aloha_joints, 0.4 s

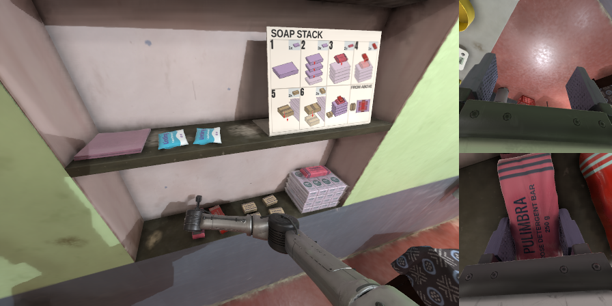R joints 52 29 -64 77 28 -79 76, 653 -244 22, 42 -26 -87, -52 -85 0, 56. L joints -32 127 38 99 120 -85 29, 486 388 409, 0 0 -100, 0 -100 0, 94. Torso joints 464. Head -42 33. Camera 226 -60 714, 62 -57 -54, -67 -74 0
[-0.560, 2.213, 0.662, 1.725, 2.097, -1.491, 0.510, 1.00, 0.911, 0.508, -1.119, 1.344, 0.495, -1.383, 1.328, 0.59, 0.464, -0.740, 0.576]

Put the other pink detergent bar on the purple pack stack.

[-0.561, 2.213, 0.661, 1.725, 2.097, -1.489, 0.511, 1.00, 0.938, 0.538, -1.099, 1.416, 0.524, -1.457, 1.328, 0.45, 0.465, -0.740, 0.576]
